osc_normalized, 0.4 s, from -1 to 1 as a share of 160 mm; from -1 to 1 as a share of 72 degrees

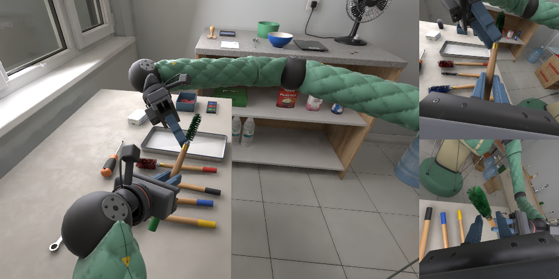R 818 -113 247, -65 60 -46, -4 58 82, 30. L 821 -34 200, -17 -89 -42, -98 19 0, 17. Camera 680 309 577, 14 -79 -59, -98 -20 4

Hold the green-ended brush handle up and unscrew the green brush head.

[-0.031, -0.030, -0.051, 0.105, 0.543, -0.371, 0.45, 0.006, -0.006, -0.005, 0.000, 0.000, 0.000, 1.00]
